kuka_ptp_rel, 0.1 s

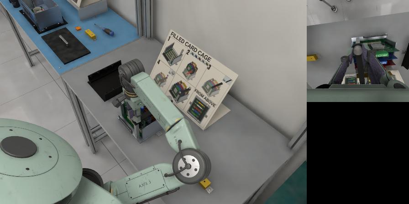R joints 59 115 -65 115 -57 100 -86, 596 46 161, 0 0 -100, 50 87 0, 23. Torso joints 592. Base. Camera 75 -324 989, 57 32 -76, 48 -88 0

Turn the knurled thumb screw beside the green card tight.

PTP_REL {A1 -0.02, A2 0.23, A3 -0.04, A4 -0.09, A5 0.16, A6 -0.07, A7 11.99}
GRIP(0.1)
